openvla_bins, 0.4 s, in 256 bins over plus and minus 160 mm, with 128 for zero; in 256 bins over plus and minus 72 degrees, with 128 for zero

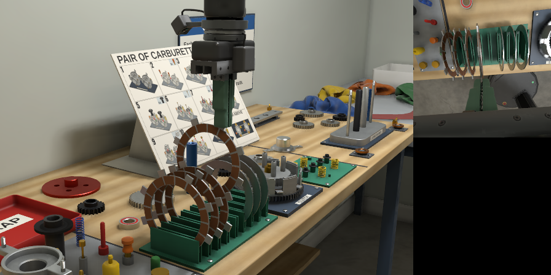R 26 -28 853, -1 98 21, 56 -17 81, 2. Base. Camera 394, 1 -97 -26

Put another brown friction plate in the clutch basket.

137 106 166 87 134 127 0 128 128 128
